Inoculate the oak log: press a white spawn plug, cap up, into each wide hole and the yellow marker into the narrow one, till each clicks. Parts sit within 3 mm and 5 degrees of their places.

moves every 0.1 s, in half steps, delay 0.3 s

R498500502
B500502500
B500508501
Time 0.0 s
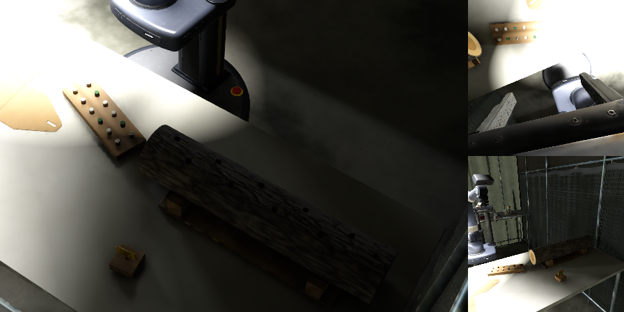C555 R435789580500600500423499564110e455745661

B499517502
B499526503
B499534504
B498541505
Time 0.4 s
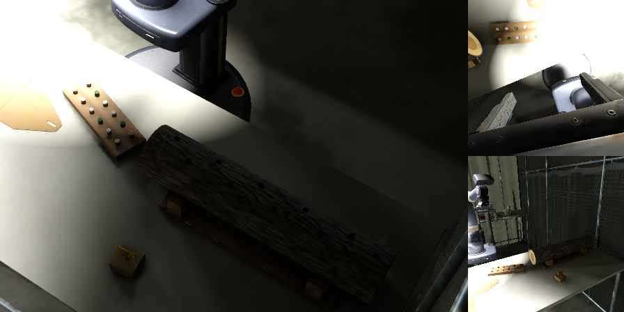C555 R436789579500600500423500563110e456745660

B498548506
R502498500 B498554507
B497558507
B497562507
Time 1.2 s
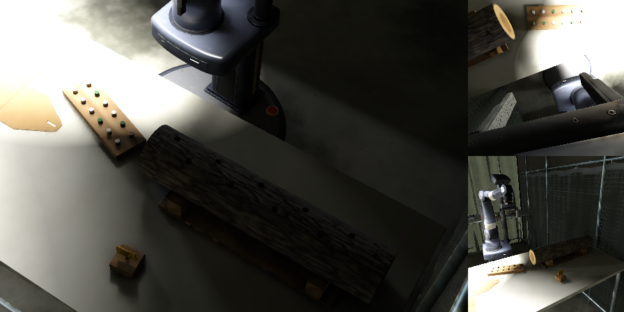C555 R474789553500600500420500561110e489745636

B497568508
B497566508
B497563508
B498559507
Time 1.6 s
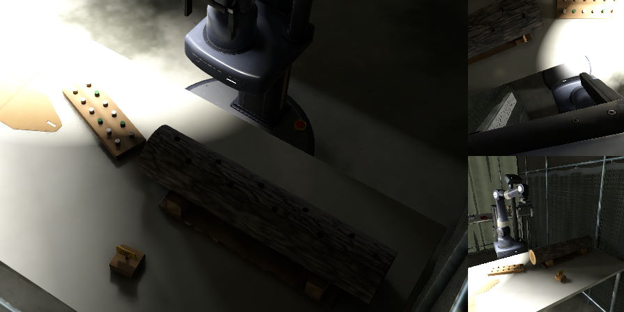C555 R502789535500600501419499558110e514745619

B498553506
B498547506
B498541505
B499534504
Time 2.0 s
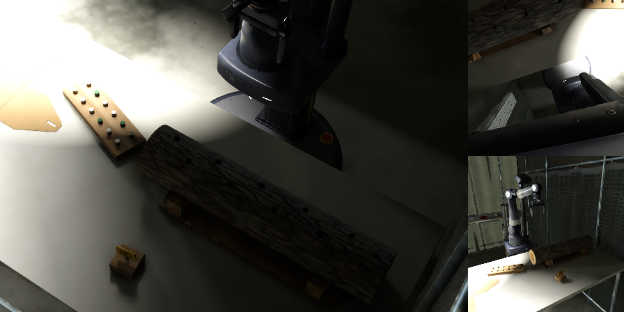C555 R528789519500600501418499557110e538745603

B499527503
B499518502
B499509501
hold
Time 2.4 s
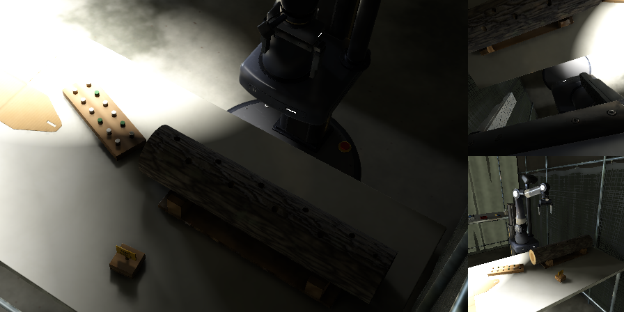C555 R544789510500600501417499555110e554745594

hold
hold
hold
hold
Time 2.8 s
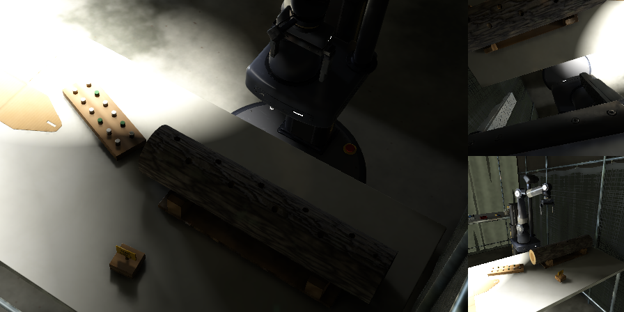C555 R547789508500600500417499555110e559745591

hold
R485504499500502500460
R467512497498504502460
R439524495497508503460
R419532493497512505460
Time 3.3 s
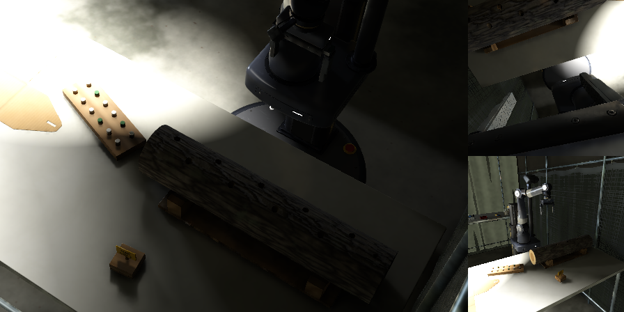C555 R547789508500600500417499555110e559745591

R404538493495514507460
R396540494495516507460
R397542498495516505460
R398542500495514507464
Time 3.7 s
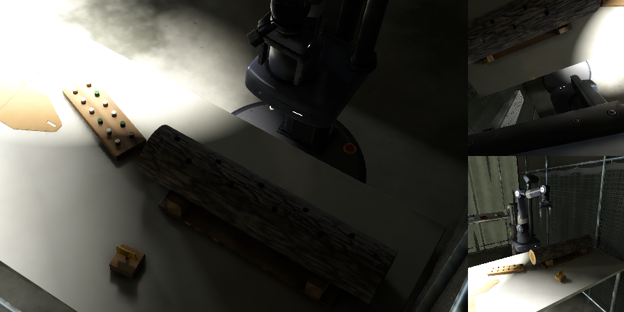C555 R535794507498600499420499560078e558745589

R398542502495514507500
R397542504495516507500
R395544507495516507500
R398544510495516507500
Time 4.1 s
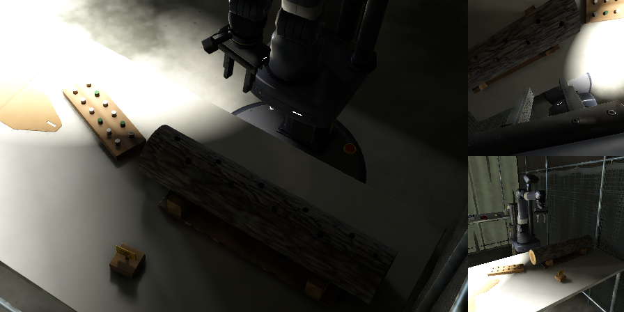C555 R512803507493600496428497569042e555745585

R399544516495516507500
R402542520495514507500
R403542524495514507500
R400544528495516507500
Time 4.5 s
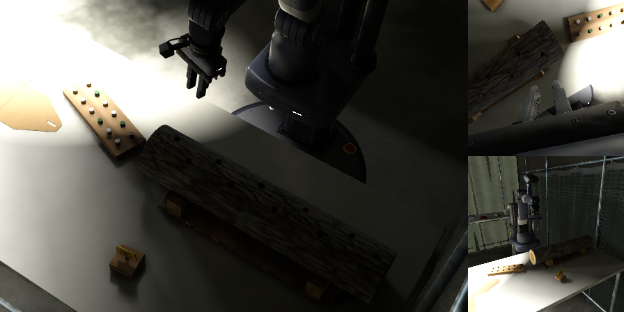C555 R489813509488599494437497577024e548747579

R403544534495516507500
R406544539495516507500
R411542544495514507500
R413542550495514507500
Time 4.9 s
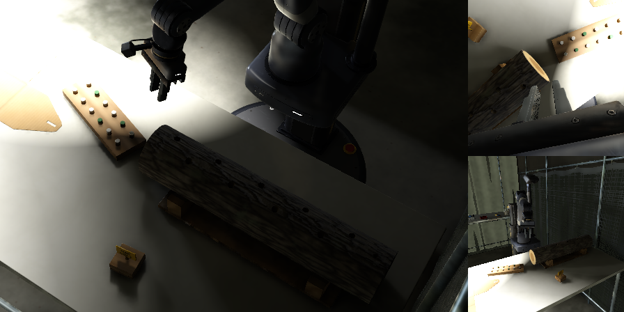C555 R468823514483598493446497584024e539749575

R414542558495516507500
R420542563495516507500
R422542566495514507500
R423542568495514507500
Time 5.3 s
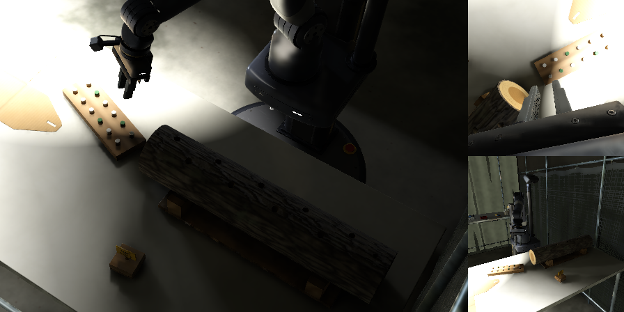C555 R447833525478597492456497590024e529752574

R423542568495516507500
R423544568495516507500
R428548563497514507500
R429556561497512507500
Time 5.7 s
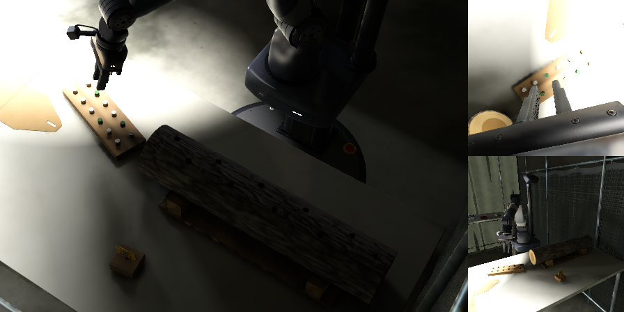C555 R430843539472596491466499594024e519756576

R441568550
R455572539
R476558522
R493536508
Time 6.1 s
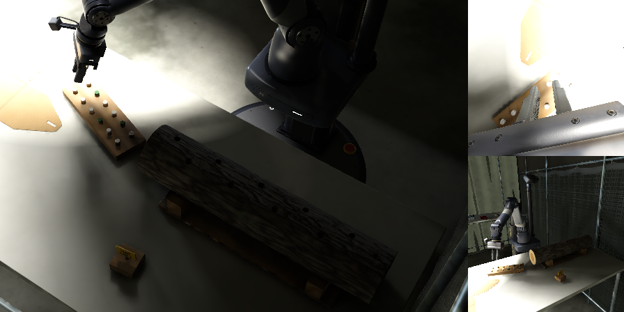C555 R414854554467594492477500597024e507762579

R500518502
R502504500
hold
R502498500
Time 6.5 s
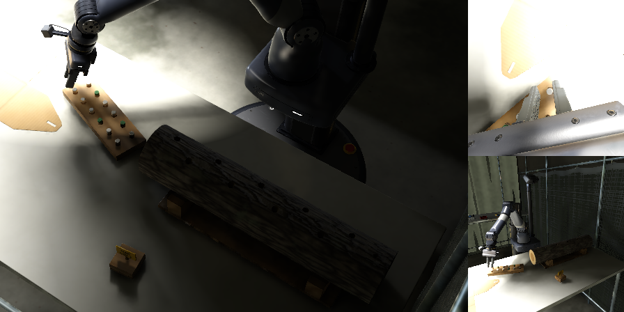C555 R408867559467594492477500597024e499768580

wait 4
R502498502
hold
hold
hold
R504506501
R507514503
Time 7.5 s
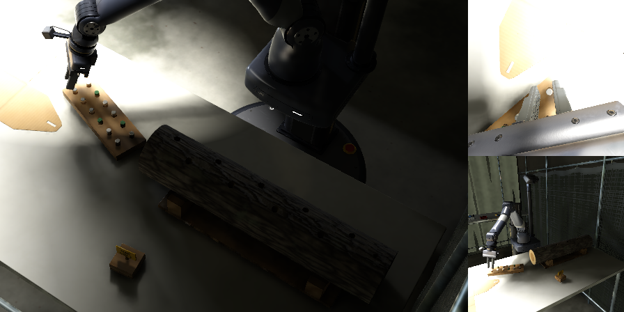C555 R408868559467594492477500597024e499769580

R509524502
R509528502
R507524503
R502518502
R500510500
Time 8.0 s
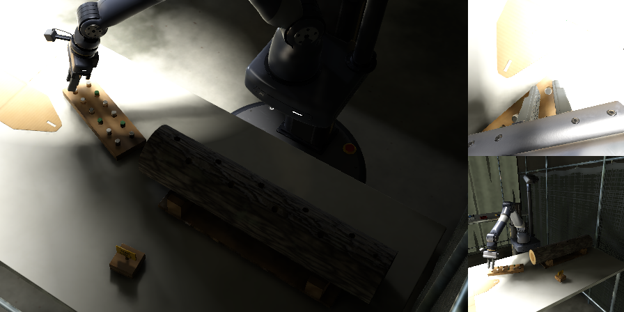C555 R409871560467594492477500597024e498769580

hold
R502498502
R502498502500500500476
hold
